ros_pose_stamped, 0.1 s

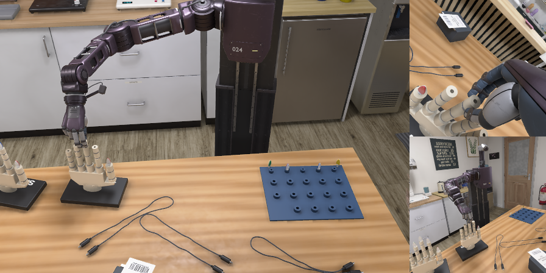R 575 -448 1084, 2 2 -100, 98 19 2, 12, tips 13 27 104, 20 52 105, 6 51 105, -8 36 47, -18 35 43. Base. Camera 1441 73 1877, -76 -13 -63, -17 99 0
pose: {position: {x: 0.5745, y: -0.4484, z: 1.0844}, orientation: {x: 0.636, y: 0.771, z: 0.013, w: 0.003}}
gripper: {position: 0.0120}
thumb: {thumb_x: 0.0126, thumb_y: 0.0266, thumb_z: 0.1041}
index: {index_x: 0.0202, index_y: 0.0518, index_z: 0.1055}
middle: {middle_x: 0.0059, middle_y: 0.0506, middle_z: 0.1045}
ring: {ring_x: -0.0083, ring_y: 0.0363, ring_z: 0.0469}
little: {little_x: -0.0185, little_y: 0.0352, little_z: 0.0430}
base: {forward: 0.0000, left: 0.0000, turn_left: 0.000}

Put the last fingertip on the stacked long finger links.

pose: {position: {x: 0.5743, y: -0.4492, z: 1.0884}, orientation: {x: 0.636, y: 0.772, z: 0.011, w: 0.002}}
gripper: {position: 0.0278}
thumb: {thumb_x: 0.0126, thumb_y: 0.0166, thumb_z: 0.1041}
index: {index_x: 0.0202, index_y: 0.0638, index_z: 0.1055}
middle: {middle_x: 0.0059, middle_y: 0.0626, middle_z: 0.1045}
ring: {ring_x: -0.0083, ring_y: 0.0358, ring_z: 0.0471}
little: {little_x: -0.0185, little_y: 0.0351, little_z: 0.0440}
base: {forward: 0.0000, left: 0.0001, turn_left: 0.000}
